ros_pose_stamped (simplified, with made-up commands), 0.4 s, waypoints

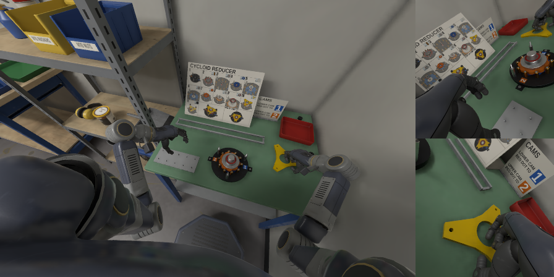R 502 -286 7, 0 1 -100, 88 48 0, 17, tips 17 24 107, 17 69 108, 6 44 75, -10 40 66, -21 39 60. L 389 237 127, 4 -25 -97, -86 48 -16, 64, tips 15 -7 124, 24 -86 126, 6 -86 125, -10 -40 66, -22 -39 60. Base. Head 16 54. Camera 103 20 643, 56 16 -81, 28 -96 0
right_pose: {position: {x: 0.5021, y: -0.2863, z: 0.0069}, orientation: {x: -0.509, y: -0.861, z: -0.002, w: 0.003}}
right_gripper: {position: 0.0174}
right_thumb: {thumb_x: 0.0167, thumb_y: 0.0241, thumb_z: 0.1068}
right_index: {index_x: 0.0172, index_y: 0.0695, index_z: 0.1082}
right_middle: {middle_x: 0.0058, middle_y: 0.0436, middle_z: 0.0746}
right_ring: {ring_x: -0.0100, ring_y: 0.0402, ring_z: 0.0656}
right_little: {little_x: -0.0214, little_y: 0.0388, little_z: 0.0598}
left_pose: {position: {x: 0.3887, y: 0.2373, z: 0.1271}, orientation: {x: 0.497, y: -0.858, z: 0.122, w: 0.045}}
left_gripper: {position: 0.0638}
left_thumb: {thumb_x: 0.0149, thumb_y: -0.0072, thumb_z: 0.1245}
left_index: {index_x: 0.0236, index_y: -0.0859, index_z: 0.1256}
left_middle: {middle_x: 0.0063, middle_y: -0.0863, middle_z: 0.1253}
left_ring: {ring_x: -0.0097, ring_y: -0.0402, ring_z: 0.0657}
left_little: {little_x: -0.0216, little_y: -0.0388, little_z: 0.0596}
base: {forward: 0.0000, left: 0.0000, turn_left: 0.000}
head: {pan: 0.279, tilt: 0.941}

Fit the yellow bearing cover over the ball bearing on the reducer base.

right_pose: {position: {x: 0.5020, y: -0.2866, z: -0.0062}, orientation: {x: -0.511, y: -0.860, z: -0.004, w: 0.004}}
right_gripper: {position: 0.0175}
right_thumb: {thumb_x: 0.0169, thumb_y: 0.0249, thumb_z: 0.1062}
right_index: {index_x: 0.0172, index_y: 0.0697, index_z: 0.1083}
right_middle: {middle_x: 0.0062, middle_y: 0.0436, middle_z: 0.0749}
right_ring: {ring_x: -0.0102, ring_y: 0.0401, ring_z: 0.0658}
right_little: {little_x: -0.0210, little_y: 0.0388, little_z: 0.0604}
left_pose: {position: {x: 0.3892, y: 0.2379, z: 0.1277}, orientation: {x: 0.497, y: -0.858, z: 0.121, w: 0.046}}
left_gripper: {position: 0.0648}
left_thumb: {thumb_x: 0.0149, thumb_y: -0.0066, thumb_z: 0.1245}
left_index: {index_x: 0.0236, index_y: -0.0860, index_z: 0.1257}
left_middle: {middle_x: 0.0063, middle_y: -0.0859, middle_z: 0.1253}
left_ring: {ring_x: -0.0098, ring_y: -0.0401, ring_z: 0.0655}
left_little: {little_x: -0.0209, little_y: -0.0397, little_z: 0.0589}
base: {forward: 0.0002, left: 0.0001, turn_left: 0.000}
